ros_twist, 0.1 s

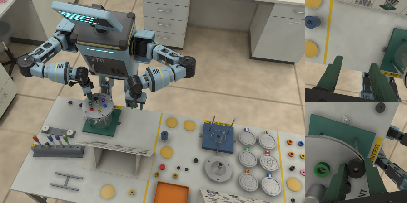R 297 -64 210, -1 1 -100, -86 -51 0, 28. L 389 283 314, 0 0 -100, 0 -100 0, 45. Base. Camera 1203 547 1539, -58 -12 -81, -21 98 0

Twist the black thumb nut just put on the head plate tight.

right_twist: {linear: {x: 0.000, y: 0.000, z: 0.000}, angular: {x: 0.01, y: 0.01, z: -0.03}}
right_gripper: {position: 0.019}
left_twist: {linear: {x: 0.000, y: 0.000, z: 0.000}, angular: {x: 0.00, y: 0.00, z: 0.00}}
left_gripper: {position: 0.045}
cmd_vel: {linear: {x: 0.000, y: 0.000}, angular: {z: 0.00}}
